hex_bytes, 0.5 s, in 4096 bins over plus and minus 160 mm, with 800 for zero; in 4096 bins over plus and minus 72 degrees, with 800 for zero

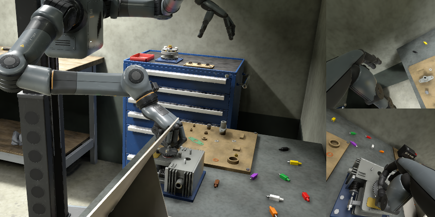R 36 433 934, 6 100 0, 81 -5 -58, 0, tips 17 35 107, 25 57 109, 6 45 64, -14 42 57. L 211 159 1391, 0 100 0, -100 0 9, 96, tips 17 13 122, 29 -106 123, 6 -107 125, -18 -107 121. Base. Camera 522, 1 32 95, 100 -4 0

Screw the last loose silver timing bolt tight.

7F37E97F17DD7C0C7EFFF7F37BC81880C84C831800800800800800800800800800800800800000800800800800800800800800800800800800800800800
